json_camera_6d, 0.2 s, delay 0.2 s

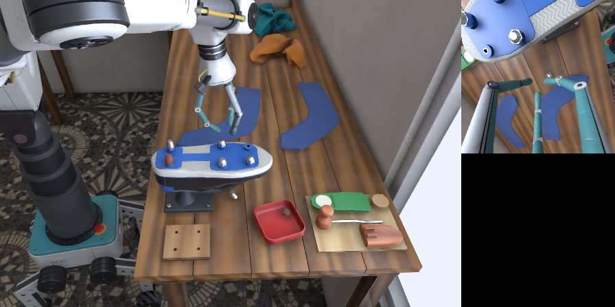R -10 -66 905, 13 72 68, -62 -47 63, 29, tips 0 -21 200, 18 11 200, -18 10 199. Base. Camera 710, 1 -72 -70
{"arm": {"position": [-0.010, -0.066, 0.905], "rotation": [-0.776, 0.500, -0.385, -0.617, -0.474, 0.628], "gripper": 0.029, "thumb": [0.000, -0.021, 0.200], "index": [0.018, 0.011, 0.200], "middle": [-0.018, 0.010, 0.199]}, "base": [0.000, 0.000, 0.000]}

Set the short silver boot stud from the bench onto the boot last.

{"arm": {"position": [-0.031, -0.032, 0.962], "rotation": [-0.762, 0.448, -0.468, -0.648, -0.534, 0.543], "gripper": 0.029, "thumb": [0.000, -0.021, 0.200], "index": [0.018, 0.011, 0.200], "middle": [-0.018, 0.010, 0.200]}, "base": [0.000, 0.000, 0.000]}
